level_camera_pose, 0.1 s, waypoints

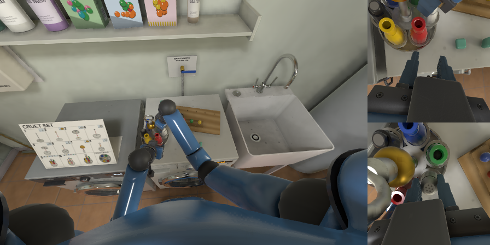R -123 666 418, -24 96 16, 53 -1 85, 31. L -129 646 292, 10 81 58, 99 0 -16, 36. Base. Camera 813, 0 83 56, 100 0 0
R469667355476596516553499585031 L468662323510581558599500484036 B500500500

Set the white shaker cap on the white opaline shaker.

R469667355476596516553499585042 L468661323509581558599500484036
